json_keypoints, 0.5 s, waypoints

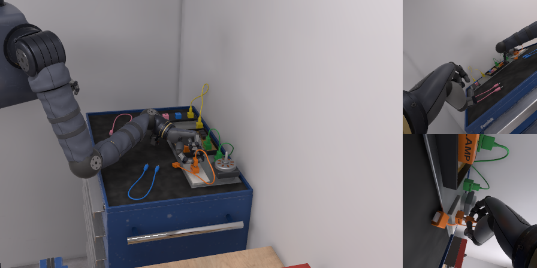R 466 -439 51, -34 -82 -46, 91 -41 8, 1, tips 17 35 107, 19 57 109, 7 45 63, -10 43 56, -22 42 51. L 367 114 122, 50 -55 -67, -45 50 -74, 8, tips 17 -30 106, 18 -64 108, 6 -43 74, -10 -40 66, -21 -39 60. Base. Camera -522 -1375 841, 65 61 -45, 70 -71 6
{"right": {"points": [505.9, -339.8, 105.8, 455.9, -434.3, 50.2, 475.2, -443.1, 51.9], "thumb": [17.3, 34.7, 106.6], "index": [18.7, 56.9, 109.1], "middle": [6.6, 45.2, 62.8], "ring": [-10.0, 43.1, 55.8], "little": [-22.0, 42.1, 50.5]}, "left": {"points": [306.9, 180.4, 202.8, 360.5, 121.5, 111.9, 373.2, 107.3, 133.0], "thumb": [17.3, -30.2, 106.4], "index": [17.6, -64.2, 107.8], "middle": [6.1, -43.1, 74.0], "ring": [-9.8, -40.2, 66.0], "little": [-21.3, -38.8, 59.6]}, "base": [0.0, 0.0, 0.000]}

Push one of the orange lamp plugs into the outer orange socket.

{"right": {"points": [504.2, -339.4, 95.4, 454.2, -434.0, 40.0, 472.6, -442.3, 41.4], "thumb": [22.2, 63.7, 85.6], "index": [25.7, 29.9, 85.1], "middle": [6.6, 44.7, 63.1], "ring": [-10.1, 43.3, 55.7], "little": [-21.6, 42.1, 50.4]}, "left": {"points": [307.0, 180.2, 202.9, 360.5, 121.5, 111.8, 373.4, 107.1, 133.2], "thumb": [17.1, -30.2, 106.6], "index": [17.4, -63.7, 107.6], "middle": [6.1, -43.3, 74.3], "ring": [-9.9, -40.2, 66.0], "little": [-21.1, -38.9, 59.6]}}
